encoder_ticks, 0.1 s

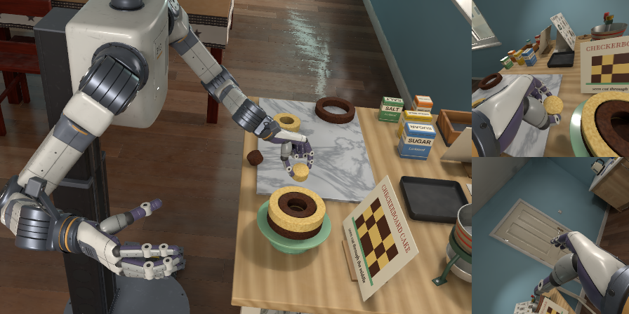R joints -36 13 83 125 -69 44 -134, 255 -559 1276, 89 42 17, 43 -90 2, 96, tips 15 -12 123, 21 106 124, 4 106 125, -13 107 122, -28 104 102. L joints 32 21 -64 114 -12 -93 103, 521 35 981, 36 -26 -89, -81 -56 -16, 27, tips 15 -17 124, 15 -74 125, 6 -44 65, -10 -42 57, -22 -41 52. Torso joints 825. Base. Camera 383 -1148 1874, -3 80 -60, 99 10 8
1643,2201,2997,3475,1264,2553,519,96,15,-12,123,21,106,124,4,106,125,-13,107,122,-28,104,102,2411,2288,1325,3343,1915,989,3221,27,15,-17,124,15,-74,125,6,-44,65,-10,-42,57,-22,-41,52,825,0,0,2048

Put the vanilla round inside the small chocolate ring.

1642,2202,2997,3474,1264,2553,520,96,15,-12,123,21,106,124,4,106,125,-13,107,122,-28,104,102,2427,2249,1356,3374,1965,990,3216,12,15,-29,122,16,-64,123,6,-45,64,-11,-42,56,-21,-41,51,825,0,0,2048
